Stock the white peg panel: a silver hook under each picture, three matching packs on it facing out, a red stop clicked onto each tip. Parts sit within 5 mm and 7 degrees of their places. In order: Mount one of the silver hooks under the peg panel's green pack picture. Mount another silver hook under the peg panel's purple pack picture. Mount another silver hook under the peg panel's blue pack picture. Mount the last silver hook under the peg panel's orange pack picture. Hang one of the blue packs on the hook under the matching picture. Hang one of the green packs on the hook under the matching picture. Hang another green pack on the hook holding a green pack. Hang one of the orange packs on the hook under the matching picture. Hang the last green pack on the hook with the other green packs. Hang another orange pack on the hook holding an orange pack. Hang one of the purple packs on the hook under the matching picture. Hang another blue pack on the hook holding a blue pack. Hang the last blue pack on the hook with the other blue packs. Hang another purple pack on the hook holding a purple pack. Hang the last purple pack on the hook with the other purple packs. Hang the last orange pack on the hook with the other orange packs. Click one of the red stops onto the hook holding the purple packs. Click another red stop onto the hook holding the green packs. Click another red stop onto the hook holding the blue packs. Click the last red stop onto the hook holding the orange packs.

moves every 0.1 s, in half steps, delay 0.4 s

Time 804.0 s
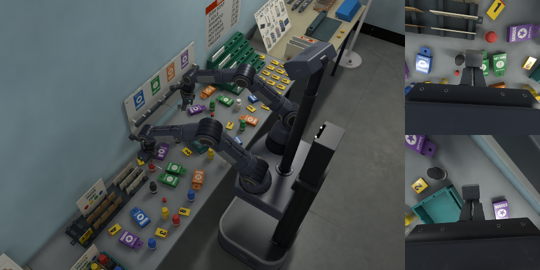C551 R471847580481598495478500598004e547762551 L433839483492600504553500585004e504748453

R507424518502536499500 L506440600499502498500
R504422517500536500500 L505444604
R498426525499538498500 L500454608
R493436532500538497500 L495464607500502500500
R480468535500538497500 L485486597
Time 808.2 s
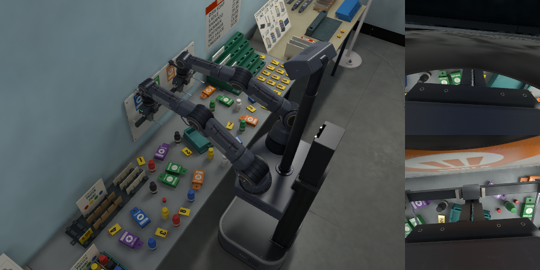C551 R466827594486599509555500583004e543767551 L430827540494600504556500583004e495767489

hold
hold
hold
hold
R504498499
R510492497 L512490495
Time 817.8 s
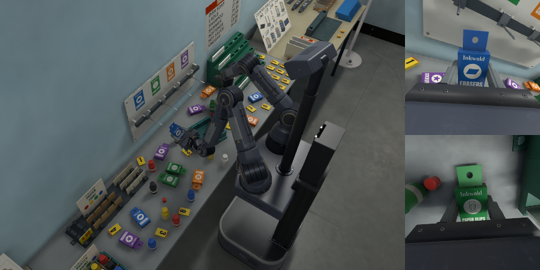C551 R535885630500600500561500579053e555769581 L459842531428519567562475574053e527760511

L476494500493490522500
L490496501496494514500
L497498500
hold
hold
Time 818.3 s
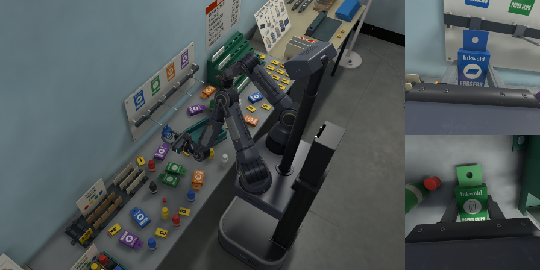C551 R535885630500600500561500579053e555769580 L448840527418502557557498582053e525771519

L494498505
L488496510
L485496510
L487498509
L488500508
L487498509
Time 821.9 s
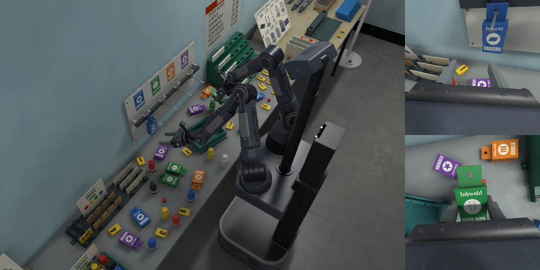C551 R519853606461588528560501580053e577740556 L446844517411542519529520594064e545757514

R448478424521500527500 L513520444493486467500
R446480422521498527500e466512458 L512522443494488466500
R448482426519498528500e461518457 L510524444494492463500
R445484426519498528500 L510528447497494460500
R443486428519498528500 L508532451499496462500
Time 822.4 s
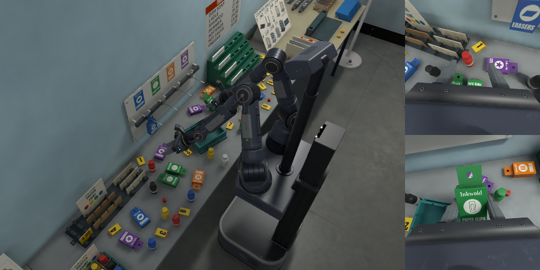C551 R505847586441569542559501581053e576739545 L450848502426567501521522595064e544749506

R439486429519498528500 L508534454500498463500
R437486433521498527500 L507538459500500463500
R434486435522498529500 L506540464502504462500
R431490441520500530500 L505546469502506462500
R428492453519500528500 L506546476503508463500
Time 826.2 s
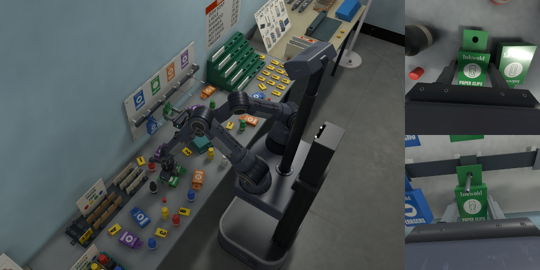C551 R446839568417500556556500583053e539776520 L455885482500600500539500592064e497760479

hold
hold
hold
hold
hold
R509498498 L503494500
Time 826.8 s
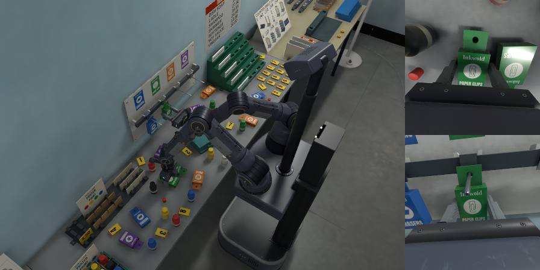C551 R446840568417500556556500583053e538776520 L455885482500600500539500592057e497760479

R518498490 L503488500
R537498479 L503474500501500502500
R559498471e521480472 L504460502501500504500
R575494483e525470476 L505448509505502509500
R583490511499500498500e525464495 L507442518510502518500
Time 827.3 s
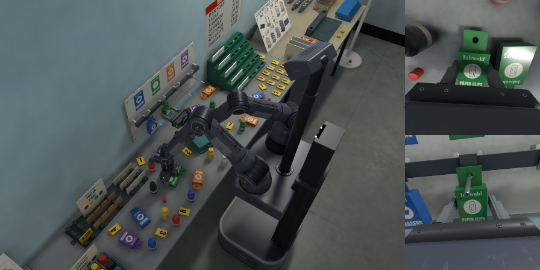C551 R446840568417500556556500583064e538776520 L455885482500600500539500592053e497760479

R584488536493500492500 L511440528514502525500
R579492549487498482500 L514446535513502528500
R578494554484498475500 L517448541513504528500
R581498554481498469500 L521454546515504530500
R583502548483500467500 L523458549516504528500
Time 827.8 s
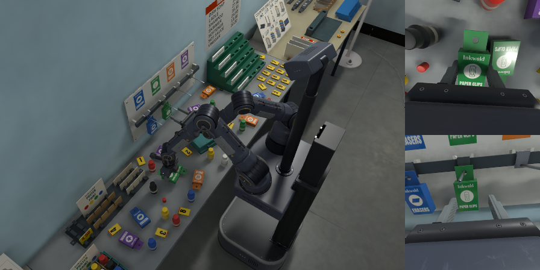C551 R463838565417501556556500583064e545767517 L455873484491599505540499592053e507749473

R586504545483500467500 L523462551516502528500
R588506538480498467500 L521464553515502527500
R591508535480498467500 L523468557513504528500
R590510531481498469500 L523470557516504528500
R592512527481498469500 L524472556516504528500
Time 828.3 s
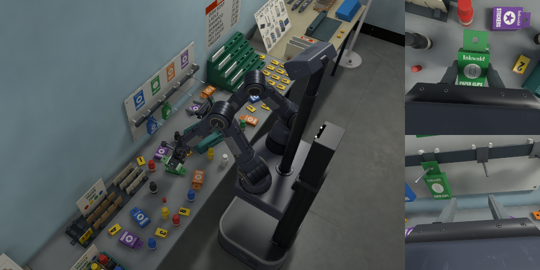C551 R484838578420530553555498584064e561748532 L460861495466592519543497590053e519740468

R593512523480498467500 L523472557516502528500
R599514520480500467500 L522472560515504530500
R595518516481500469500 L519474560515502527500
R597520512480498467500 L518476561515504527500
R597524509480498467500 L518478561515504530500
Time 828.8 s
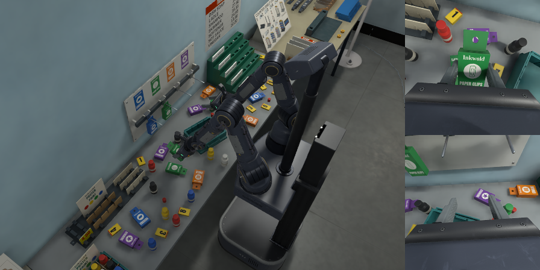C551 R505840586431557544553498585064e579738544 L465854508447579531546496589053e524738469

R597526506483498467500 L515480561515504530500
R598528503483498467500 L514480562516502528500
R597532499481498466500 L511478565516502528500
R595538497481500466500 L508480564516504528500
R590542497481500466500 L501482562516504528500
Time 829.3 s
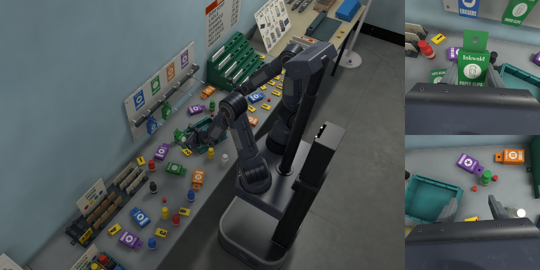C551 R532846590453583529551499586064e599733549 L470848526429556543550497587053e529741484

R585548495480498467500 L494484561515504530500
R580556492481498469500 L485484560515502530500
R567562492484498472500 L479486552516502528500
R548564491488500476500 L476488539515504527500
R529554494491500484500 L478490524512504524500
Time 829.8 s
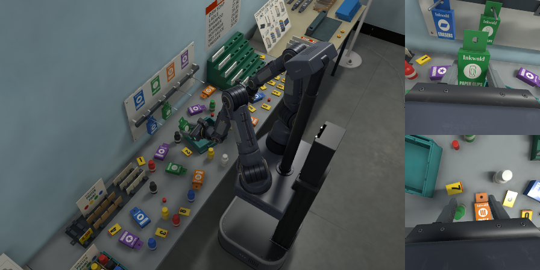C551 R557856589480597512549499587064e598733553 L472843543420530551553498585053e532750502

R515536495 L485492513510502518500
R506520498 L494494505508502512500
hold
R500500497
hold
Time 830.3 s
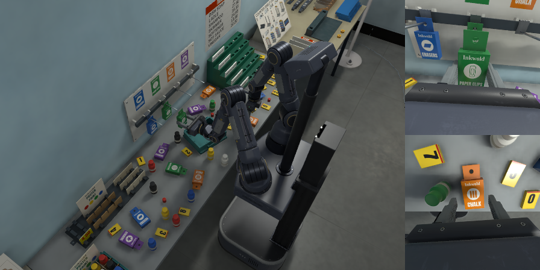C551 R570871588500600500548500588064e583740563 L466840554417504555555500583053e531762514

hold
hold
hold
R497498497 L499498496
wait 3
R502504499 L491498502500498500500
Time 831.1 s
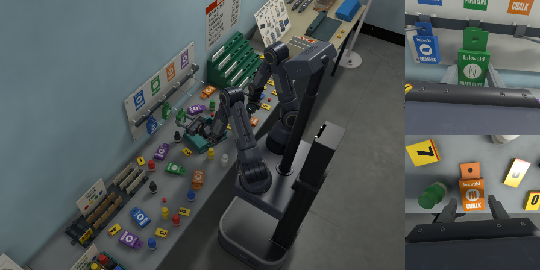C551 R570873588500600500548500588064e583741564 L466840555417500556556500583053e530763515

R502512499 L482498507
R502522499 L479498510
R502528499 L485498507
R502528499 L488498508
R503528500 L487498509
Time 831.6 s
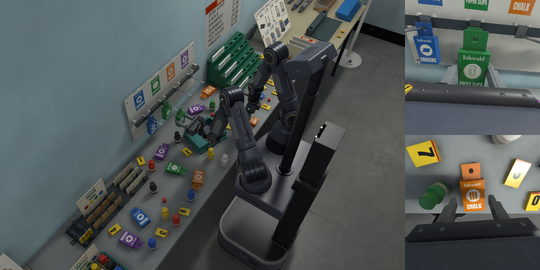C551 R570874588500600500548500588064e582741565 L464840555417500555555500583053e530763515

R502524499 L479498513
R502520499 L472496516
R502516499 L469498519
R502512499500498500500 L467498520
R502508499 L473498518
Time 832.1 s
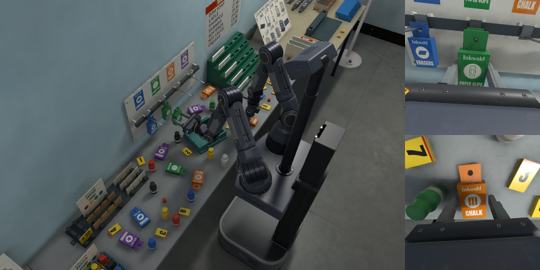C551 R570881588500600500548500588064e578745571 L460840558417500555555500583053e528764515

R499504498 L481500511
L491500505
L497500500
R502498499
R502498499500500500486 L500498497501500502511
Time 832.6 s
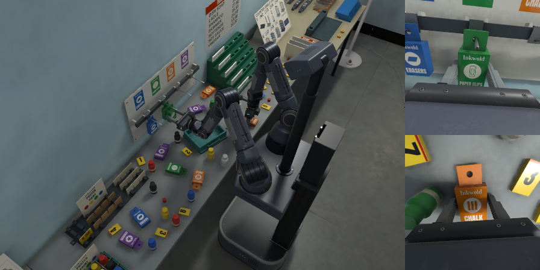C551 R570885588500600500547500588064e576749576 L452840564417500555555500583053e525766515

hold
hold
hold
hold
hold
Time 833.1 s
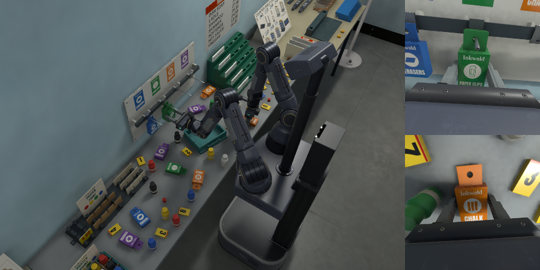C551 R570885588500600500547500588064e576749576 L451840564417500555555500583053e524767516

hold
hold
R502496499 L503498497
R502488499 L509498492
R499474498501500502500 L518498487499500498500
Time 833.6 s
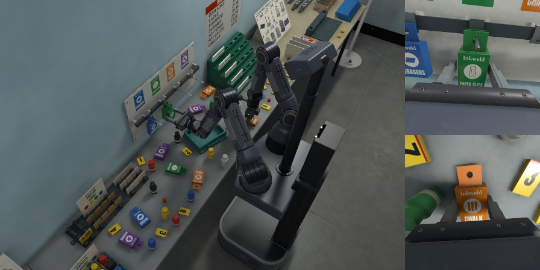C551 R570885588500600500547500588053e576749576 L451840564417500555555500583064e524767516

R487454500505500506500 L535500476496498493500
R473438505509502513500 L547504465494498484500
R452436509515502524500 L550506454489496475500
R437444512518502530500 L546508450485494468500
R424450515520502533500 L538510443483494465500
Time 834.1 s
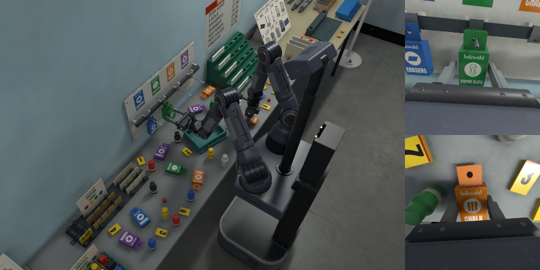C551 R569880588498600501547500588053e579745572 L454840562416502555555500584064e526765515

R420456514520502533500 L530512437483494465500
R418460512520502536500 L520514431483494465500
R414460510520502536500 L514514427484494463500
R417462508520502533500 L506514427484494463500
R415464505521502534500 L499516425484494463500
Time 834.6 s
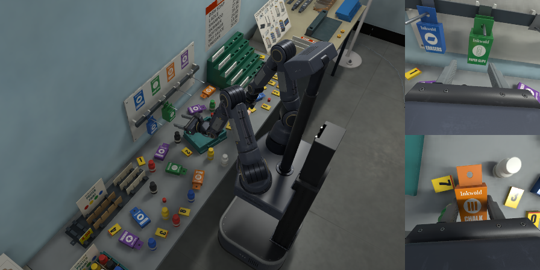C551 R553866592474595517549498587053e591738564 L465842548419531549551497586064e530750501

R416466501521502534500 L494520429483494465500
R415466499520500536500e471518525 L491520431483494465500
R415466493519500534500e460520518 L488522434483494465500
R417466489520502536500 L487526432483494465500
R418466484521502534500 L485530434484494463500
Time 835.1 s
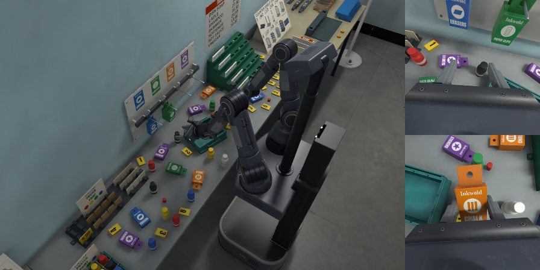C551 R532858594449580532551498586053e593739568 L467846531430560539545494589064e529741484

R418468478521502534500 L485532434484494463500
R423468471520502536500 L485536439483494465500
R428470465520500536500 L487542445483494465500
R431470456521500534500 L488550449482494463500
R436470452521502534500 L490554458483494465500
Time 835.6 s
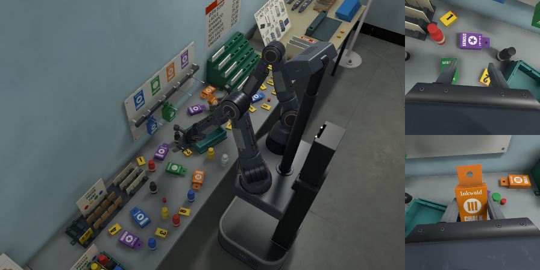C551 R508849592428551547553498585053e577745570 L462854512455586524538494592064e529739480

R439474463520502536500 L497556469483494465500
R446480480519502534500 L502550480484494466500
R461486497516502528500 L507536489487494472500
R476490502513500521500 L506522495490496479500
R491494505506500510500 L506508498495498488500
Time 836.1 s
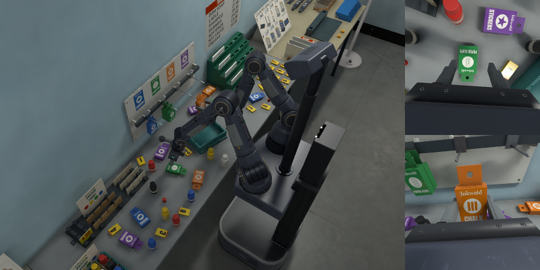C551 R491842582418521553554499584053e560753564 L459866501481598509532498595064e522746490

R500496503503500503500
hold
hold
hold
hold
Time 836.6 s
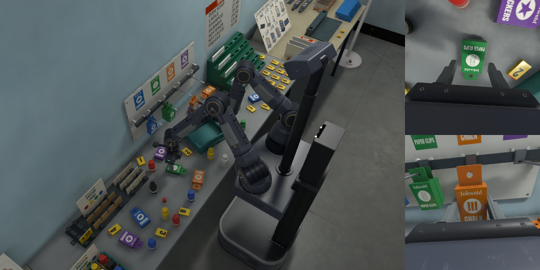C551 R483840582417500555555500583053e548764560 L460873499500600500528500596064e514757498

hold
R503498500 L503498500
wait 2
R503500500
hold
R497498503 L502502499
R490498506 L503506500
R485498510500502503500 L503514500
R486498512 L502520499
R488498510500500500500 L502526499500502500500
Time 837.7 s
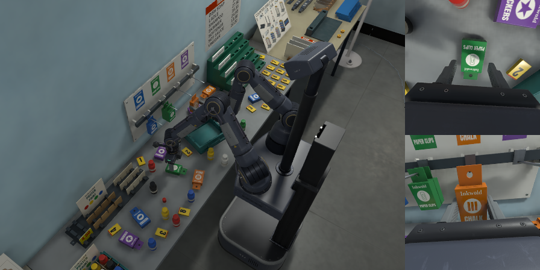C551 R483840582417500555555500583053e548764560 L460873499500600500528500596064e514757498

R489498509 L503526500
R485498510 L503526500
R476498515 L503524500
R469496522 L502520499
R461496525 L502516499
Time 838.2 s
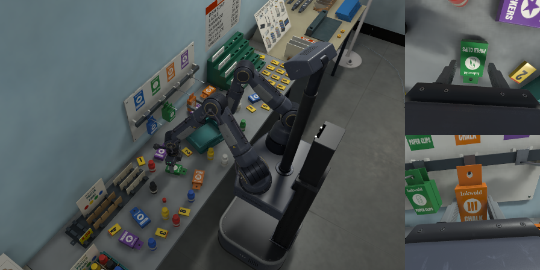C551 R479840585417500556556500583053e548765561 L460879499500600500529500596064e511760499

R458496528 L501512502
R457496529 L501510502
R464498526 L502506499
R473500518 L502504499
R487500509
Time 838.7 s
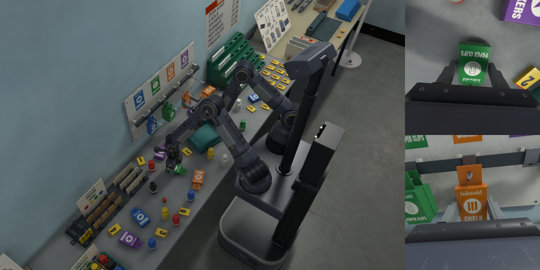C551 R470840591417500556556500583053e547766563 L460884499500600500529500596064e508763500

hold
hold
R503500500500500500511 L502498499500500500486
hold
hold
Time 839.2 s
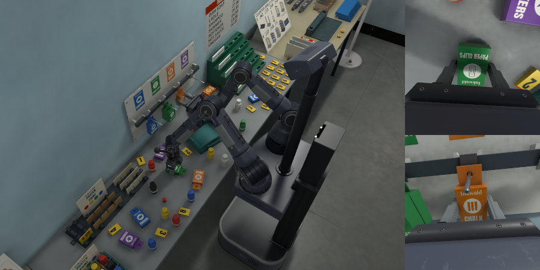C551 R464840595417500556556500583053e546769564 L460885500500600500529500596064e507763500

hold
hold
hold
hold
R507498496 L502494499
R513498491 L502488499501500502500
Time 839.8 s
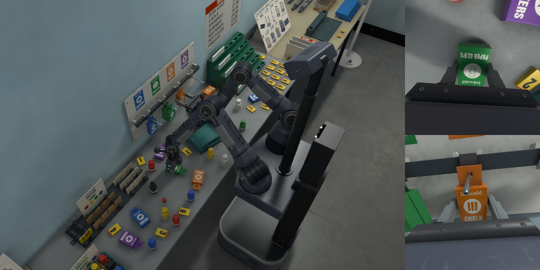C551 R464840595417500556556500583064e546769564 L460885499500600500529500596053e507763500

R524498485 L501478502503494503500
R533498477 L501472502505486506500
R542498475 L500468503509476511500
R544498475 L501466504512468514500
R549498477494500500500 L501464507513464515500
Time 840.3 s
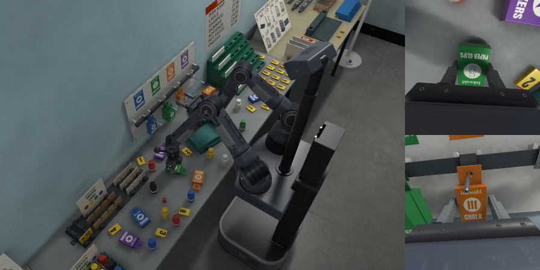C551 R466840594417500556556500583064e547768564 L460883499499600501528500596053e508762499

R550500481489500499500 L502464509515464514500
R551502488480500498500 L503466510516466513500
R552504493472500498500 L505468512516466513500e527474485
R554504499468500496500 L507468515518466511500e528474484
R552504503468500496500 L510468515519466510500
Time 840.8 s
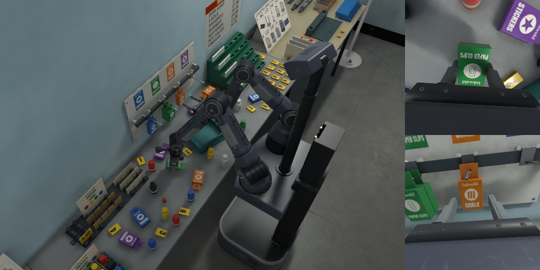C551 R476840588417502556556502583064e549765563 L460876501488599508504492600053e513755496

R553504510466500495500 L510470518520466512500
R553504513466500495500 L510470521522466510500
R550504518469502495500 L510472521522468510500
R546504523469504495500 L513474521523468509500
R543506529468506493500 L513476521524468506500
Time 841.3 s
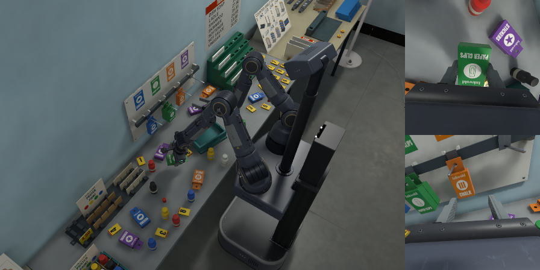C551 R491841588417520552556524579064e562755570 L461867505472594519473474592053e521746488

R539506530469506495500 L513478521524470506500
R537506534469506495500 L514478522524470506500e453500398
R534506537469508492500 L511474522526470506500e458506415
R532506541469508492500 L513474528529472507500e470510444
R529508543469510492500 L512476529531472505500e475512461
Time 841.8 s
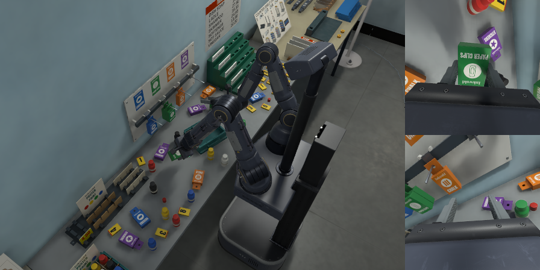C551 R502843593420537548560541569064e575749575 L464861510461588527452456576053e521742477

R525510547469510492500 L513478531531472505500
R519508544469510492500 L512480529530474504500
R516510547471512491500 L515480530531474502500
R515510545471512491500 L513482528534476503500
R513510549471514491500 L513482528534476503500
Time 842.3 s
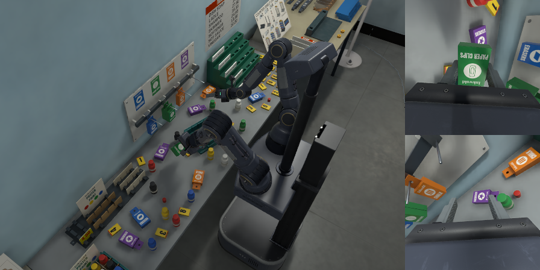C551 R510845603426554541567554551064e590745579 L467856517448578535438438548053e512743458

R509510548472514489500 L512482529533476501500
R508512546472514489500 L512484529534478500500
R505512546472514489500 L511486528535478501500
R503514547474516488500 L509484529535478501500
R499514545475516490500 L509484532535480501500
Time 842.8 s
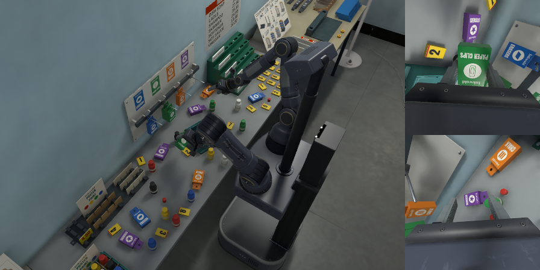C551 R513848616435569532576559527064e598745583 L470851524437566542433427513053e506746457

R498514544477516488500 L508484530537482500500
R499514545475518487500 L508486530538484499500
R495514544477518485500 L506486532538484499500
R495518544477520485500 L503486531538484499500
R494520542478520487500 L502486533538486499500
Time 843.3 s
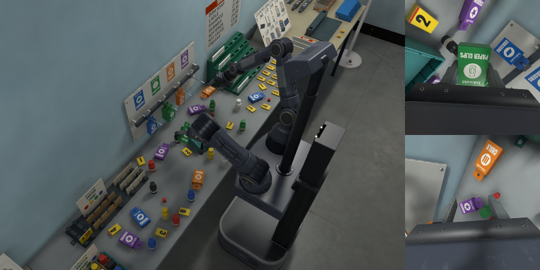C551 R514852630448583521585553500064e591749585 L472847533428550548434430474053e499753464

R494520542478520487500 L500488531538488499500
R493520541480520486500 L498488531538490499500
R490524540480520483500 L495488531538490499500
R489528536480520483500 L492490531540490497500
R489530533483520483500 L488490529540492497500
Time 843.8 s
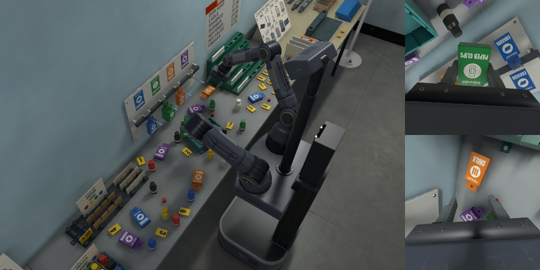C551 R512857642461592510588540475064e578757588 L473844542422534553438446443053e492762471

R491532529483520483500 L484492527540494497500
R491536523483520483500 L482492526540494497500
R495536515484522482500 L481492521540496497500
R495530504487520482500 L482492516540498497500
R499520498490516485500 L487494509533498498500
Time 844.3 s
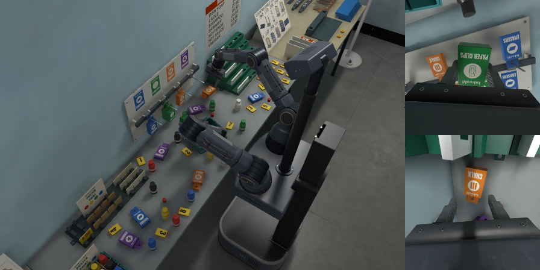C551 R509865651477597499586520453064e565774595 L470841550418516555442471423053e486773477

R502514499492512491500 L491496505524500498500
R502506499496506495500 L498494501513500500500
L502496499506500500500
L502498499
R502496499500500500500
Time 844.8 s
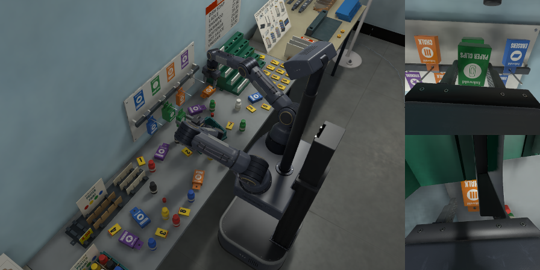C551 R508872653490599490579502439064e559791599 L466840555417501556444498417053e481783479

hold
hold
R502498496
hold
hold
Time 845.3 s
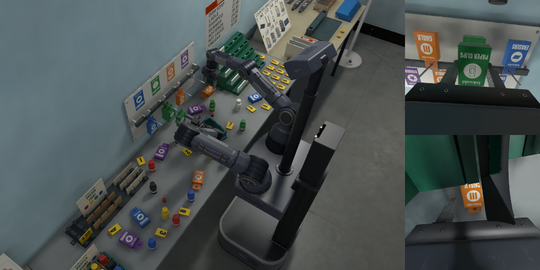C551 R508873653491599489578500438064e558792599 L466840555417500556444500417053e481784479

L502498496
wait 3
R500506497 L491498505
R499516496 L484498509
R499530493 L481496508
R498536491 L485498507
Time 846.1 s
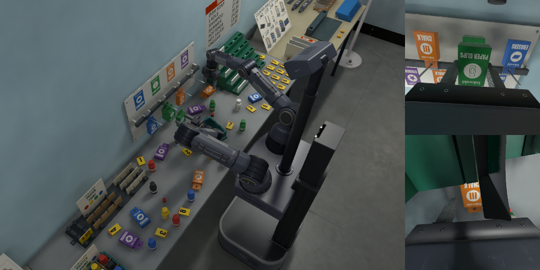C551 R508873653491599489578500438064e558792599 L466840554417500556444500417053e481784478

R498534491 L485498507
R498530491 L487498509
R499522493 L487498509
R500518494 L485498510
R500512497 L484500509
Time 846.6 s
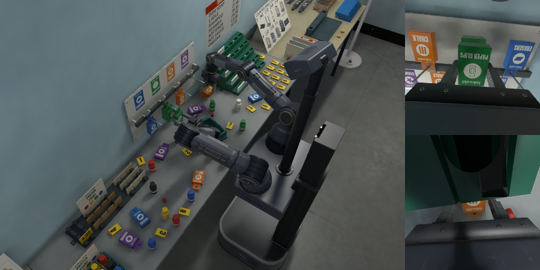C551 R508880652491599489578500438064e557795599 L461840557417500556444500417053e481784478

R500506497 L487500506
L493500504
hold
hold
R502498499500502500486 L502498499500498500511
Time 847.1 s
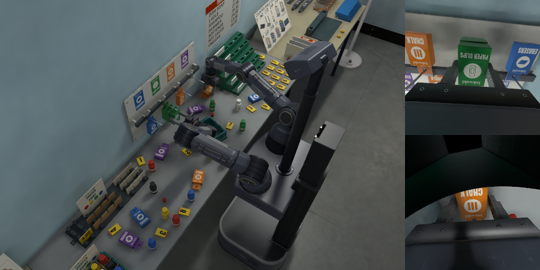C551 R507885651491599489578500438064e557798599 L457840560417500556444500417053e480784478

hold
hold
hold
hold
hold
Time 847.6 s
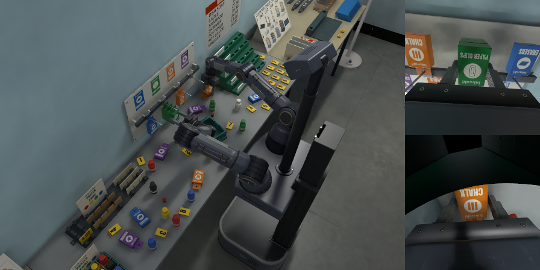C551 R507885651491599489578500437064e557798599 L457840560417500555445500417053e480785478

R502496499
R502488499 L505498496
R504478499 L509498492
R507462496 L516498489500502500500
R510446494 L523500483497504500500e504488499
R515440484501500502500 L528500481490508498500e508478491
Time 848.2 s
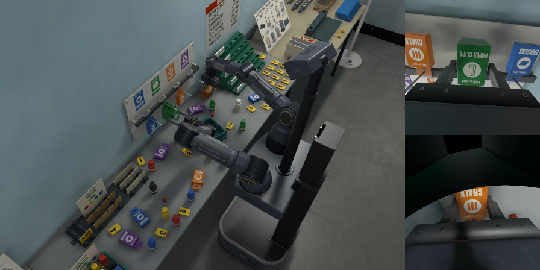C551 R507885651491599489578500437053e557798599 L457840560417500555445500417064e480785478

R519442473503502503500 L533502480485510497500
R520448465505512509500 L535504476480512496500
R517452459509520516500 L532504473478516495500
R519460455511524522500 L525504471478516495500
R518464450511526522500 L517506467478516495500
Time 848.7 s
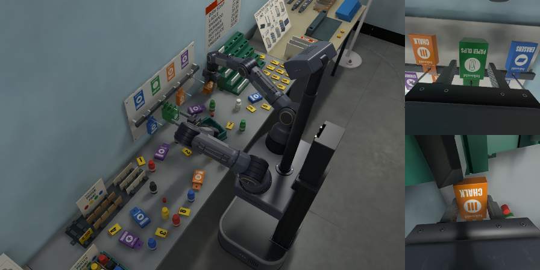C551 R510872649490599490577502437053e559784596 L463840557419505559441496420064e482780476

R518468448510528523500 L507508465476516494500
R516468444508528525500 L500510463476516494500
R516470444506526526500 L493510464478516495500
R513474444505524527500 L489512465478516495500
R510476444506524529500 L485512468476516494500
